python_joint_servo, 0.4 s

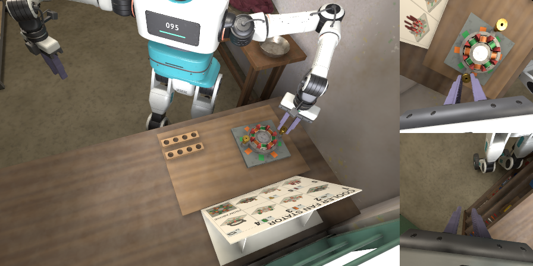R joints 100 81 -82 116 -80 106 -128, 359 -390 191, 0 0 -100, 28 96 0, 32. L joints 61 115 -68 120 -82 80 -9, 246 517 102, -1 0 -100, -27 -96 0, 25. Torso joints 315. Base. Camera 864 279 900, -51 -9 -85, -29 95 8
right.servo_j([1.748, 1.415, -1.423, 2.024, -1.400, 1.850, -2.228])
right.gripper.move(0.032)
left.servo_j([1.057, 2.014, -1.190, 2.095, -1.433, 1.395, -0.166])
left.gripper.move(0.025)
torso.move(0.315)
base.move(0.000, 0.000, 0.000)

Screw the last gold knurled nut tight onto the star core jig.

right.servo_j([1.749, 1.414, -1.422, 2.023, -1.400, 1.851, -2.227])
left.servo_j([1.085, 2.009, -1.210, 2.086, -1.433, 1.405, -1.086])
left.gripper.move(0.000)
